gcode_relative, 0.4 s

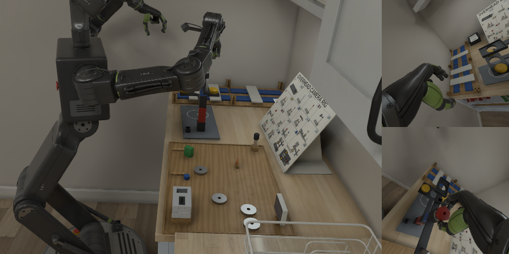R 508 6 1190, 1 -4 -100, 33 94 -4, 34, tips 15 23 124, 25 73 125, 6 71 125, -10 40 61, -21 40 55. L 373 379 1247, 17 2 -99, -98 -8 -17, 60, tips 15 -10 124, 24 -84 126, 6 -85 126, -10 -40 66, -21 -39 59. Base. Camera 5 -1378 1667, 28 84 -46, 96 -28 5

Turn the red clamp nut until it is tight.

T1 G91 G1 X-1.4 Y1.0 Z0.3 A1.3 B-1.4 C-45.4 S19.3
T1 M100 (middle) 0.1 1.1 0.6
T1 M100 (ring) 0.1 1.1 -1.9
T1 M100 (little) -0.8 0.6 -2.8
T2 G91 G1 X-0.5 Y-0.5 Z0.3 A0.0 B0.0 C0.0 S59.4
